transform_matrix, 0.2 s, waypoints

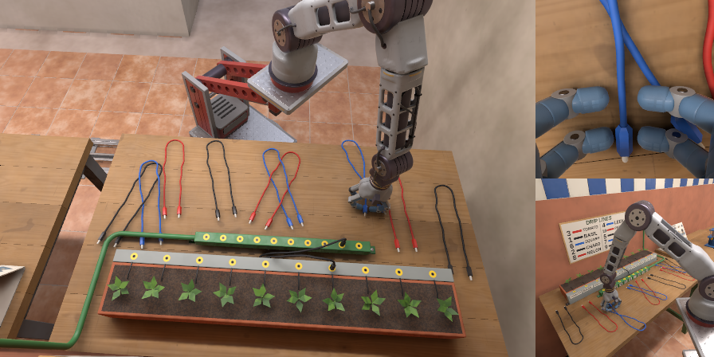R 747 -173 -2, 1 -1 -100, 84 54 1, 20, tips 18 -19 130, 18 17 130, -18 18 130, -18 -17 130. Base. Camera 810 -717 939, -33 36 -87, 72 69 1
matrix: -0.536 0.844 0.012 0.747 0.844 0.536 -0.009 -0.173 -0.014 0.006 -1.000 -0.002; gripper: 0.020; thumb: 0.018 -0.019 0.130; index: 0.018 0.017 0.130; middle: -0.018 0.018 0.130; ring: -0.018 -0.017 0.130
base: 0.000 0.000 0.000

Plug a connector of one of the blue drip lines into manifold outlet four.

matrix: -0.537 0.843 0.011 0.747 0.843 0.537 -0.010 -0.174 -0.014 0.004 -1.000 -0.006; gripper: 0.000; thumb: 0.018 -0.008 0.124; index: 0.018 -0.001 0.121; middle: -0.018 0.000 0.121; ring: -0.018 0.001 0.120
